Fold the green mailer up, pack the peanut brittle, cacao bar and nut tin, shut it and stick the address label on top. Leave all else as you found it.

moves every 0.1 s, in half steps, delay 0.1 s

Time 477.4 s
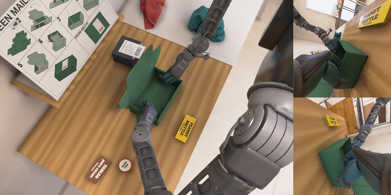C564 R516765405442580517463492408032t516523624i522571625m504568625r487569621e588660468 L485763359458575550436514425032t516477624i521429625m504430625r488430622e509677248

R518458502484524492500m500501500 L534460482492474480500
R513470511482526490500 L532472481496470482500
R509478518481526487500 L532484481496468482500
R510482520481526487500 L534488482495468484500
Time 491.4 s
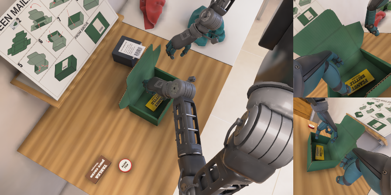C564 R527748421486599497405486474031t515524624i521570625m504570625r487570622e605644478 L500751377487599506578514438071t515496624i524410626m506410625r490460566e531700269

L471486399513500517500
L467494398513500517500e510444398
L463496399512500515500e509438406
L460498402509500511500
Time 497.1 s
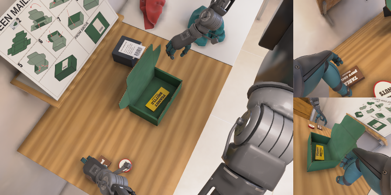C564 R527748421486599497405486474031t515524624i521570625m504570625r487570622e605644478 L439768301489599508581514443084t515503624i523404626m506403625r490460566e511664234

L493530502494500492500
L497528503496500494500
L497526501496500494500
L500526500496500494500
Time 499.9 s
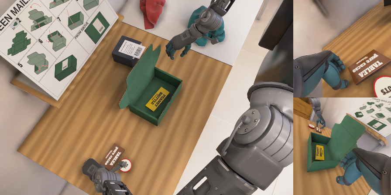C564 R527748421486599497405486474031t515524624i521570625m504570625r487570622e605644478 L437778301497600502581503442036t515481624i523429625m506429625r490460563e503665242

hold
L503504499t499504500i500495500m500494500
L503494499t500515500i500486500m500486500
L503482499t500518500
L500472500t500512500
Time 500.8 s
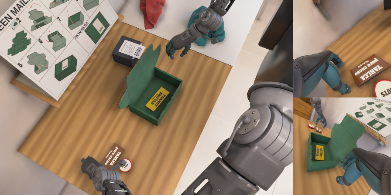C564 R527748421486599497405486474031t515524624i521570625m504570625r487570622e605644478 L438771302497600502581504442069t515496625i523412625m506412625r490460566e503661239

L529498538e506508500
L533502539500498500500e503510503
L531500538
L533502539
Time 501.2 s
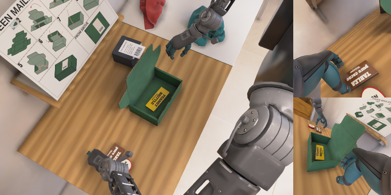C564 R527748421486599497405486474031t515524624i521570625m504570625r487570622e605644478 L445770309497600502582504443068t515495625i523412625m506412625r490460566e504663239

L534502541501498498500
L534502541
L530502536500498500500
L520502522
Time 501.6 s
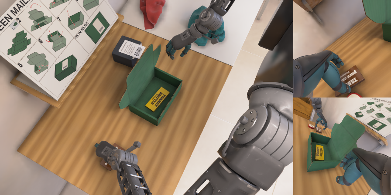C564 R527748421486599497405486474031t515524624i521570625m504570625r487570622e605644478 L452770318497600502583503444068t515495625i523412625m506412625r490460566e506666240

hold
hold
hold
L503512503
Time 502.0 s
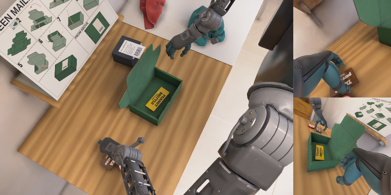C564 R527748421486599497405486474031t515524624i521570625m504570625r487570622e605644478 L454771320497600502583504445068t515495625i523412625m506412625r490460566e506668240

L506522506
L506524506
L503522503
L500522500
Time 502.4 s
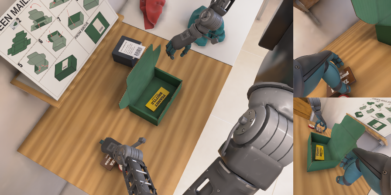C564 R527748421486599497405486474031t515524624i521570625m504570625r487570622e605644478 L455774321497600502583504445068t515495625i523412625m506412625r490460566e507670242

L500522500
hold
hold
hold
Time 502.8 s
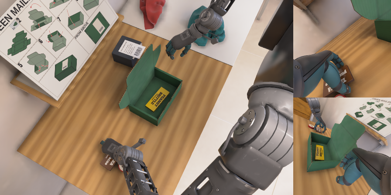C564 R527748421486599497405486474031t515524624i521570625m504570625r487570622e605644478 L455778321497600502583504445069t515496625i523412625m506412625r490460566e508673244

Lt500495500i500505500m500506500
Lt500489500i500512500m500512500
Lm500512500
Lt500489500i500510500m500505500
Lt500489500m500505500
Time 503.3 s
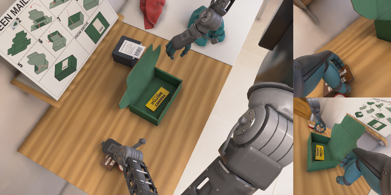C564 R527748421486599497405486474031t515524624i521570625m504570625r487570622e605644478 L456778321498600502583503445056t515493625i523422626m506422626r490460566e508672244

Lt501500500i500501500m500501500
Lt501494500i500503499m500504499r500500499
Lt501487499i500505499m500506498r500500497
Lt501482499i499507499m500507498
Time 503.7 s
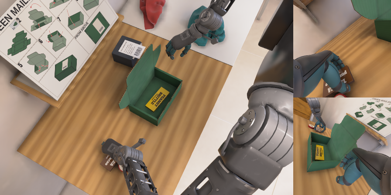C564 R527748421486599497405486474031t515524624i521570625m504570625r487570622e605644478 L455778321498600502583503445053t515493625i524425625m506425625r490460565e508672244

Lr500500497
L499504502t501482498i499508499m500508498r500500497
hold
Lr500500497
L499502502t501481499r500499497
L499490502
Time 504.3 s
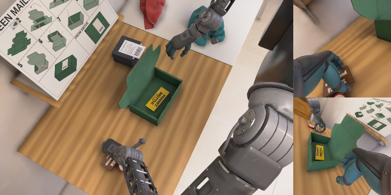C564 R527748421486599497405486474031t515524624i521570625m504570625r487570622e605644478 L456778321498600502583503445050t515492624i523427625m506426625r490460560e508672244

L499476502
L501460498501500503500r500499498
L504450495502500505500
L513438492504500508500
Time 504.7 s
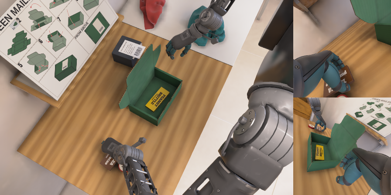C564 R527748421486599497405486474031t515524624i521570625m504570625r487570622e605644478 L456773321497600502583504445050t515491625i523426625m506426625r490459558e507670241

L524430491506500508500t501482498r500499499
L534426501506500508500e508454463
L545432517506502508500e507464473
L558450547504502506500e504494493
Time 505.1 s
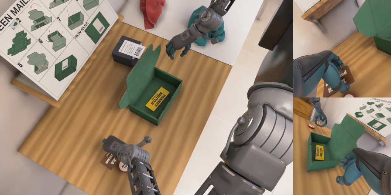C564 R527748421486599497405486474031t515524624i521570625m504570625r487570622e605644478 L459761320492600505583510445050t515491625i523426625m506426625r490458556e509661233

L567472569501502503500
L571482583500504500500
L570486585500504500500
L568490586
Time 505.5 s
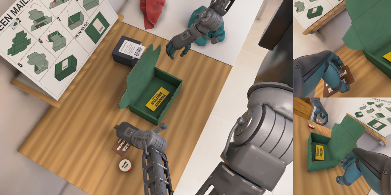C564 R527748421486599497405486474031t515524624i521570625m504570625r487570622e605644478 L474751333488599508581514444050t515491624i523426625m506426625r490457556e510665235

L565492588500502500500e503562552
L560494590499502497500e502562562
L553498592497502497500e503562573
L546504594497502497500e506562580
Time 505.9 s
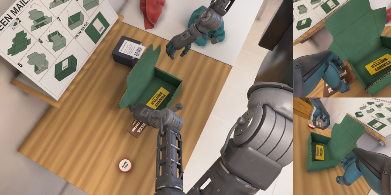C564 R527748421486599497405486474031t515524624i521570625m504570625r487570622e605644478 L488749351489599508581514443050t515491624i523426625m506426625r490457556e512678245

L541506596499502497500e508558587
L539508596497500497500e509552592
L541508596498500495500e512546595
L541506596498500495500e514538596
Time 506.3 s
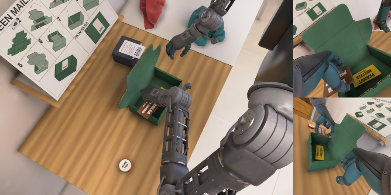C564 R527748421486599497405486474031t515524624i521570625m504570625r487570622e605644478 L498750371491599506581510442050t515491624i523426625m506426625r490457556e514690264

L537506589e516530590
L523504556
hold
L499500497
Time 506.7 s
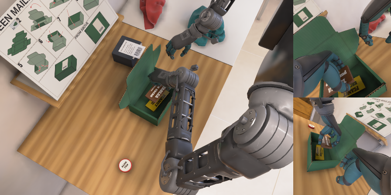C564 R527748421486599497405486474031t515524624i521570625m504570625r487570622e605644478 L505751388494600504581508442050t515491624i523426625m506426625r490457556e517697281

hold
hold
hold
L501524498499500497500
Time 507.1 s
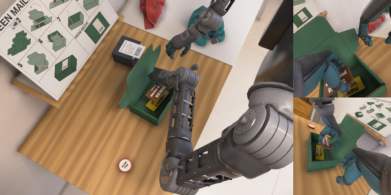C564 R527748421486599497405486474031t515524624i521570625m504570625r487570622e605644478 L506752389494600505581508442050t515491624i523426625m506426625r490457556e517697281

L499548497497500497500
L499558496497500497500
L499556496499500497500
L499550497499500497500
